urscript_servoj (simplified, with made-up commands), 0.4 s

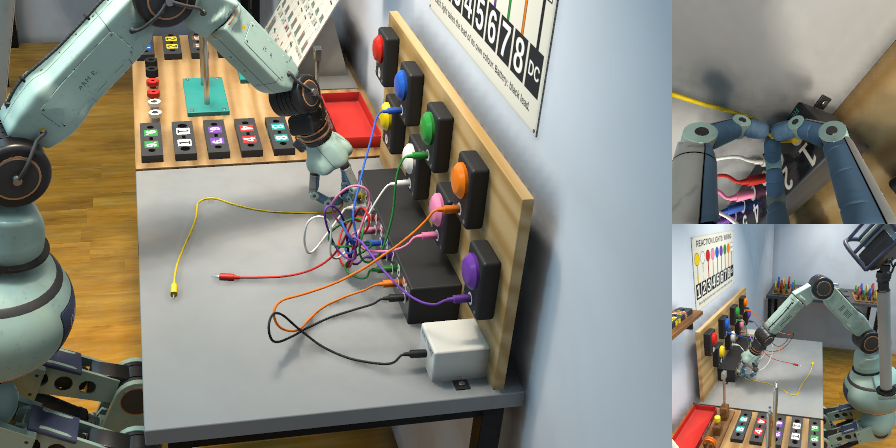R joints -17 28 100 -40 18 52, 583 148 35, 47 -1 -88, 88 0 47, 19, tips 0 -27 134, 8 -10 132, -8 -9 132. Torso joints 105. Base. Camera 202 -1495 988, 18 84 -52, 98 -19 4
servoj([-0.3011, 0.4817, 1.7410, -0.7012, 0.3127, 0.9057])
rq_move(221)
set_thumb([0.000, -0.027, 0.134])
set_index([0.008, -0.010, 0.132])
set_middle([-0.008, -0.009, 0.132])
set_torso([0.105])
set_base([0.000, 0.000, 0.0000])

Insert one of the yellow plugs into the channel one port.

servoj([-0.3073, 0.4572, 1.7928, -0.7984, 0.2846, 1.0086])
rq_move(255)
set_thumb([0.000, -0.024, 0.134])
set_index([-0.004, -0.001, 0.129])
set_middle([0.002, -0.001, 0.130])
set_base([0.000, 0.000, -0.0004])
